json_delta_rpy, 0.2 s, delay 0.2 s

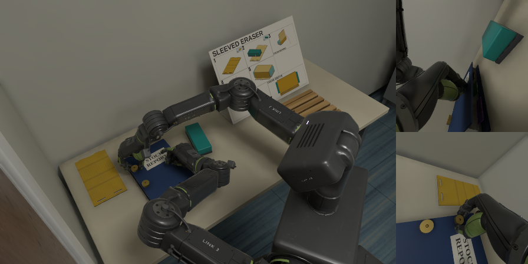R 623 -54 846, 0 1 -100, 92 38 0, 21, tips 15 28 124, 23 65 125, 6 64 124, -10 41 65, -21 39 59. L 509 -130 840, 70 12 -70, -62 59 -52, 0, tips 12 -46 122, 21 -51 126, 4 -51 127, -12 -47 122, -28 -85 109. Base. Camera 60 478 1748, 34 -61 -72, -90 -42 -7

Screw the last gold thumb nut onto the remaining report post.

{"right": {"position": {"x": -0.3, "y": 0.1, "z": -0.5}, "rotation": {"roll": -0.4, "pitch": -0.2, "yaw": -22.7}, "grip": 0.03, "thumb": {"thumb_x": 1.4, "thumb_y": 8.5, "thumb_z": -1.8}, "index": {"index_x": -0.6, "index_y": -4.1, "index_z": -1.6}, "middle": {"middle_x": 0.0, "middle_y": -3.8, "middle_z": -2.1}, "ring": {"ring_x": 0.0, "ring_y": 1.0, "ring_z": -2.3}, "little": {"little_x": -0.3, "little_y": 0.1, "little_z": -3.2}}}
